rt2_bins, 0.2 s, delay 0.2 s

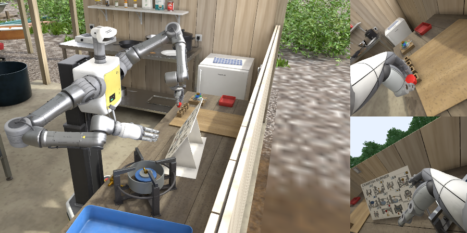R 437 -353 251, 20 84 -50, 97 -24 0, 104, tips 9 -10 133, 25 113 135, 7 113 135, -11 113 131. L 471 253 141, 0 0 -100, -15 -99 0, 25, tips 15 -30 134, 24 -71 135, 6 -71 135, -11 -47 60. Base. Camera 824 -1495 933, -19 87 -45, 97 22 3

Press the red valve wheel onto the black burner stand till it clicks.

0 128 127 128 128 128 128 1 128 128 128 128 128 128 128 128 128 128 128 128 128 127 128 128 128 128 231 127 128 128 128 128 128 128 128 128 128 128 128 125 103 128
